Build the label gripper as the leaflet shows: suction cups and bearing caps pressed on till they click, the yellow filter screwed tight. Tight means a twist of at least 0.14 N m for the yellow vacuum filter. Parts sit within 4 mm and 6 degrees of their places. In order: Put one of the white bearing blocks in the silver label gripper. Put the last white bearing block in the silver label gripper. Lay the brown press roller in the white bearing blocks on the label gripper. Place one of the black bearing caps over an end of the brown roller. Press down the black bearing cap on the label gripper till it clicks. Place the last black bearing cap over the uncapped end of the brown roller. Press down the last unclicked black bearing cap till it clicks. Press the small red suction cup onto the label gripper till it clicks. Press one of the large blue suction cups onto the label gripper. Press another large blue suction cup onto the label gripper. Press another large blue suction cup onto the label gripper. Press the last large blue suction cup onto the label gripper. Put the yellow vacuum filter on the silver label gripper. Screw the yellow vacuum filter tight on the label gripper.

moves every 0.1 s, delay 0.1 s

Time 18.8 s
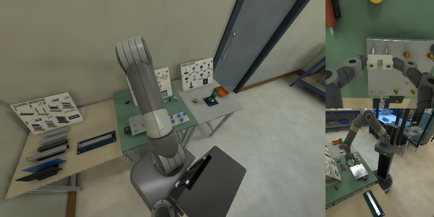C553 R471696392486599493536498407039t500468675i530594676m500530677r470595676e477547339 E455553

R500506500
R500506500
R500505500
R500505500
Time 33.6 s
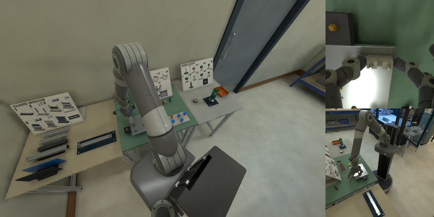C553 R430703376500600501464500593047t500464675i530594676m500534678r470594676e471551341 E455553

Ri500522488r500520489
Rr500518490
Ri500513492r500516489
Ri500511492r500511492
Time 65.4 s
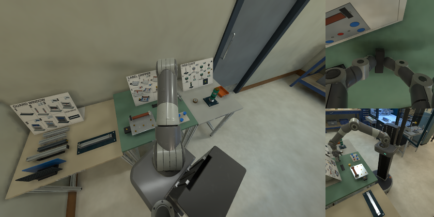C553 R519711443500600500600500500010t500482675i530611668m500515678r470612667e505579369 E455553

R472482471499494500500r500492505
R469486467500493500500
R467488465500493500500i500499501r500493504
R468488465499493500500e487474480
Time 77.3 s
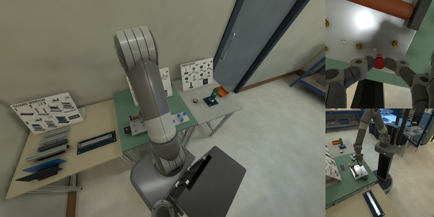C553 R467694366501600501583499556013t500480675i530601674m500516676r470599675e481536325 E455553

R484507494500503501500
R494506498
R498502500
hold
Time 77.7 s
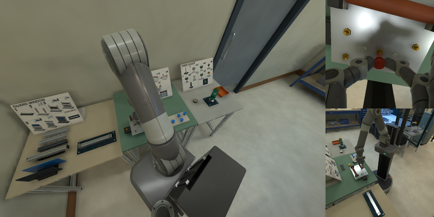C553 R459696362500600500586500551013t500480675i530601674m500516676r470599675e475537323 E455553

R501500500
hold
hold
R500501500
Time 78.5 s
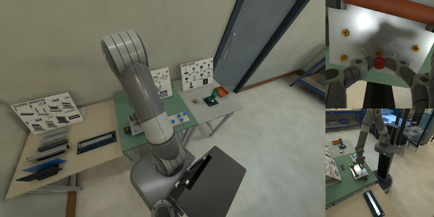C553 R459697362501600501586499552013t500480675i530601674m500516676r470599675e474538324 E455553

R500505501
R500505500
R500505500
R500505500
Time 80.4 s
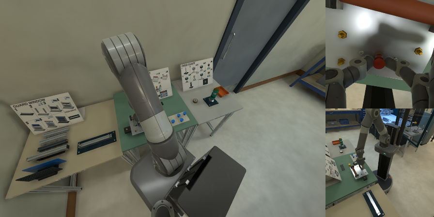C553 R459701362501600501586499551018t500477675i530599676m500518677r470599675e473540327 E455553

Rt500496500i500506496m500505500r500505497
R500500500i500505497
Ri500509494m500503501r500512493
Rt500498501i500510493m500503501r500515490
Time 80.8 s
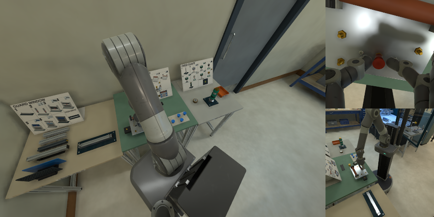C553 R459701362501600501586499551025t500474675i530602674m500523677r470602673e472540327 E455553

Ri500515489m500503501r500514490
Ri500512491r500512491
Ri500510492r500509493
Rt500499500i500505496
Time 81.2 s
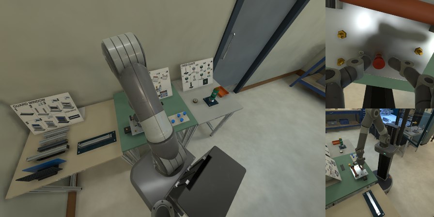C553 R459701362501600501586499551030t500472675i530614666m500526678r470621661e472540327 E455553

R500499500i500505496r500502498
R500492500i500512490
R501483500t500497500m500503500r500501499
R510479501500496500500t500493500i500507493m500508500r500503497
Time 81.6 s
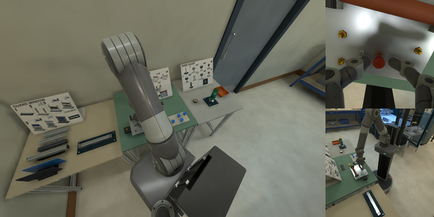C553 R459699362501600501586499551031t500471676i530620661m500526678r470622660e474538324 E455553

R521479504500491500500i500502498r500504496
R532488507499488500500
R540498508499485500500r500504496
R543502509500483500500
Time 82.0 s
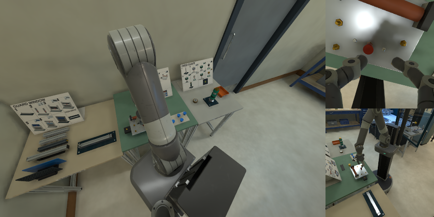C553 R470692364500600501577499563045t500465676i530625657m500533678r470622660e485534323 E455553

R543502509500483500500r500503497
R543503508500483500500
R543503509500483499500
R543503509499483499500
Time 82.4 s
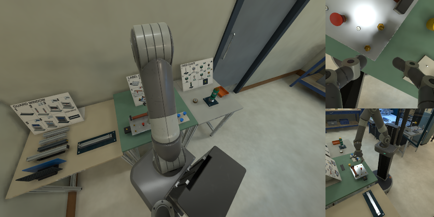C553 R486693368500600501560499580046t500465676i530625657m500534678r470621660e494534326 E455553

R543503509499483500500
R544503509500483500500r500503497
R544503508500483500500
R541502508500484499500
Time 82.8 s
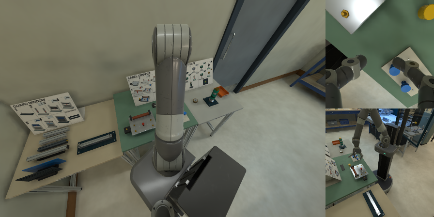C553 R506694371500600500537500593046t500465676i530625657m500534678r470621660e507535330 E455553

R538502508500485499500r500503497
R528506505500489500500
R516511503500494500500r500503497
R507509502r500503497
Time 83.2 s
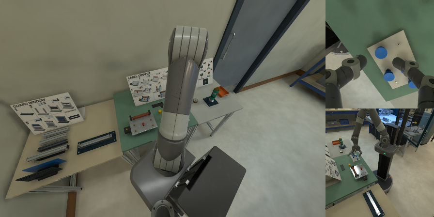C553 R522696374499600500515500599046t500465676i530625657m500534678r470619662e518537332 E455553

Rr500503497
Rr500503497
Rr500503497
R500501500r500504496
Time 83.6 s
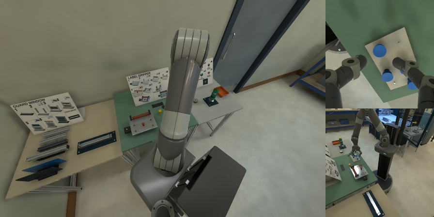C553 R524698375500600500513500599046t500465676i530625657m500534678r470616664e519539334 E455553

R500506500
R500513500r500506495
R500519500
R499523500
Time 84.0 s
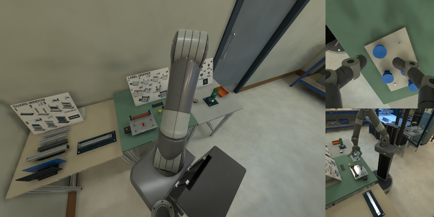C553 R524701375500600500514500599046t500465676i530625657m500534678r470616665e520541337 E455553

R499521499r500505496
R500517499t500502500m500498500r500507494
R500511499t500510500m500490500
R500505500t500511500m500488500
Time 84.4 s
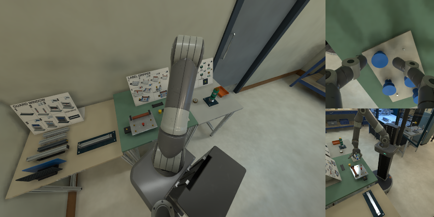C553 R523711375500600500514500599044t500466676i530625657m500533678r470622659e520548345 E455553

R500502500t500511500m500488500
R500501500t500504499i500499501m500494498r500499500
Rt500510496i500494505m500483493r500497503
Rt500518493i500493506m500471487r500493506
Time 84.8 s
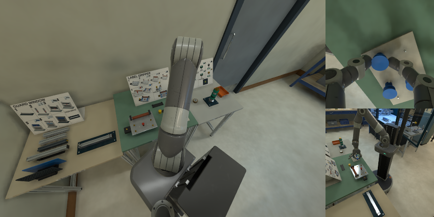C553 R523712375500600500514500599027t500474676i530625657m500524678r470624658e520548345 E455553

Rt500521491i500492506m500468485r500492506
Rt500522492i500492506m500468486r500492506
R500499500t500521492i500492506r500492506
R500492500i500492505r500492505
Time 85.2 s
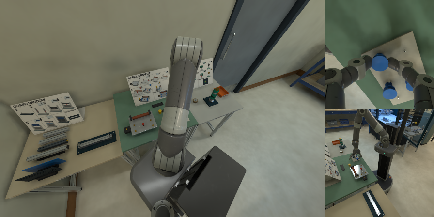C553 R523712375500600500514500599023t500476675i530615664m500522677r470615665e520548346 E455553

R499482499i500492505r500492505
R485477495500501500500i500492505r500492505
R468479491500504500500i500492505r500492505
R456483488500506500500i500492504r500492504
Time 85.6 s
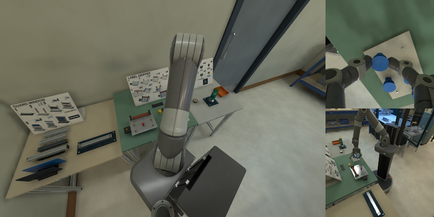C553 R521705374500600500514500599023t500476675i530606671m500522677r470606671e518543340 E455553

R451486486500506500500e469487484
R450487485500506500500i500496502r500496502e469488484
R450487485499506500500i500496502r500496502
R450488486499506500500
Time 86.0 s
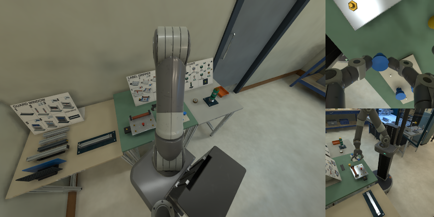C553 R497698367500600501525499597023t500476675i530597675m500522677r470597675e500536331 E455553

R454489486500506500500
R466496490500504501500
R480505494499502501500
R491507499
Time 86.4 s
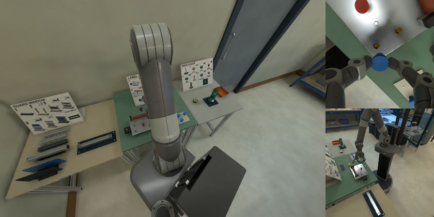C553 R480695363501600500532499595023t500476675i530595677m500522677r470595677e491535327 E455553

hold
R500500499
hold
hold
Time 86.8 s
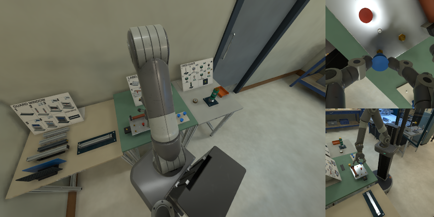C553 R479696362500600500532500595023t500476675i530595677m500522677r470595677e490535328 E455553

R500502500
R500504499501500500500
R500505499
R500505499
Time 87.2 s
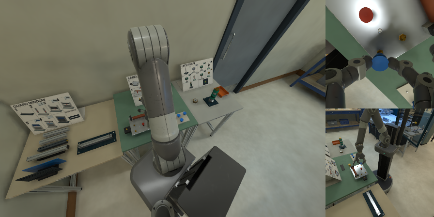C553 R479697362500600500532500595023t500476675i530595677m500522677r470595677e490536328 E455553

R501505500
R501505500
R500505500
R500505499
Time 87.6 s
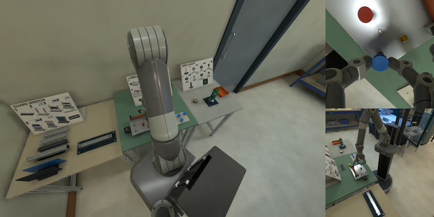C553 R479699362500600501532499595023t500476675i530595677m500522677r470595677e489537330 E455553

R500505499
R500505499
R500505499
R500500500
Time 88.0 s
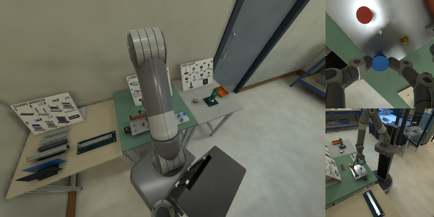C553 R479701362500600501532499595023t500476675i530595677m500522677r470595677e488538332 E455553

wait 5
Rt500519493m500468486
R500500499t500509497m500484495
Rt500499500m500500501
Rt500498500m500501500
Rt500497500m500502500
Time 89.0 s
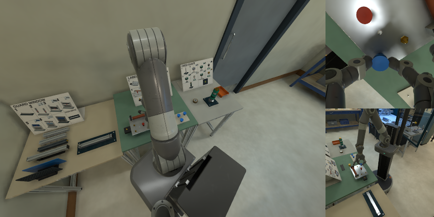C553 R479701362500600501532499595025t500475675i530595677m500524678r470595677e488538331 E455553

Rt500497500m500503499
Rt500494500i500510495m500505499r500510495
Ri500517491m500506500r500517491
Rt500495501i500519489m500504501r500521487
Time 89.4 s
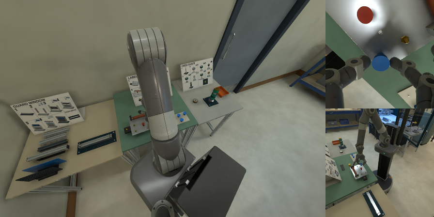C553 R479701362500600500532499595037t500470675i530604672m500530677r470604672e488538332 E455553

Ri500516489r500518487
Ri500512491r500512491
Ri500509492r500508493
Ri500506495
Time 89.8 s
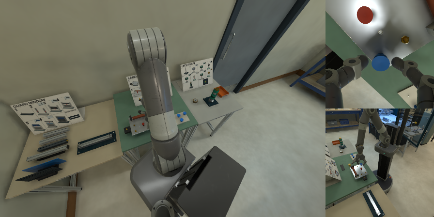C553 R479701362500600501532499595041t500467676i530620661m500532678r470622660e488538332 E455553

Ri500503497r500502498
Ri500505496r500503497
Ri500503497r500503497
Ri500502498r500505496
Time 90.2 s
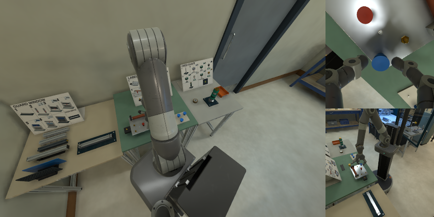C553 R479701362500600501532499595042t500467676i530624658m500532678r470620661e488538332 E455553

R501494500r500503497
R501484500t500499500
R508479504t500497500m500502500r500505496
R520479509500501499500r500505496
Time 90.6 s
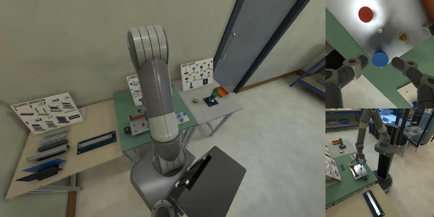C553 R479696362500600501532499595042t500467676i530625657m500532678r470619662e490536328 E455553

R532486516500503500500t500498500
R541496521500504500500r500503497
R546503523499503500500
R546504524499503500500
